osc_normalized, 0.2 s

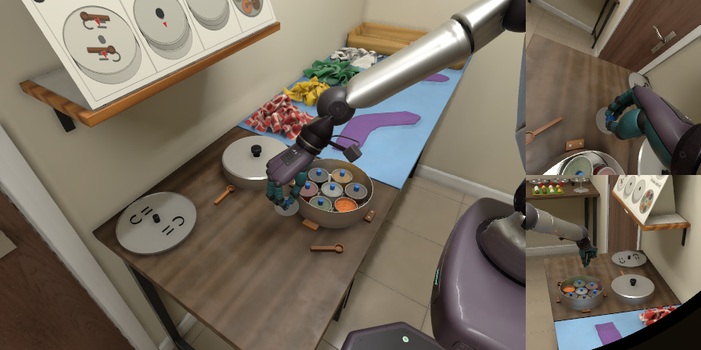R 472 23 941, 0 -1 -100, 50 87 0, 3, tips 15 36 124, 24 55 126, 6 55 125, -10 42 57, -22 41 52. Base. Camera 226 444 1465, 44 -60 -67, -82 -57 -3

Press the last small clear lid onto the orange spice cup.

[-0.192, -0.230, 0.040, 0.000, 0.000, 0.000, 1.00, 0.000, 0.000, 0.000, 0.000, 0.000, 0.000, 0.000, 0.000, 0.000, 0.000, 0.000, 0.000, 0.000, 0.000, 0.000, 0.000, 0.000, 0.000]
